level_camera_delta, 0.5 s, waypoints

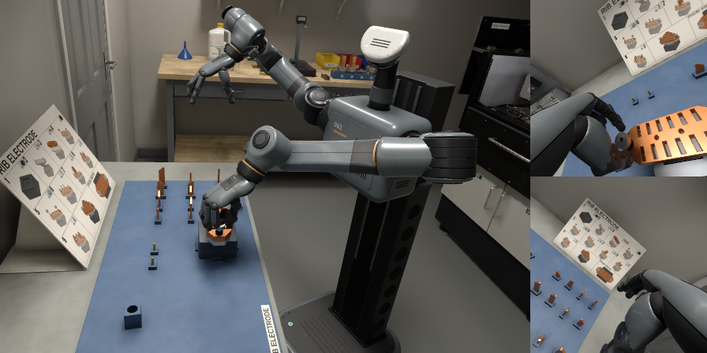R -128 344 1158, 0 100 0, -97 0 -23, 96, tips 17 -13 122, 29 106 123, 6 107 125, -18 107 121. L -58 523 764, 1 100 1, 88 -1 47, 17, tips 17 -23 124, 26 -70 125, 6 -43 75, -13 -40 67. Base. Camera 650, 4 45 89, 100 -9 0

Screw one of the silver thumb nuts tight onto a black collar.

R499500500 L503498501499366499499t500500500i500500500m500500500r500500500 B500500500
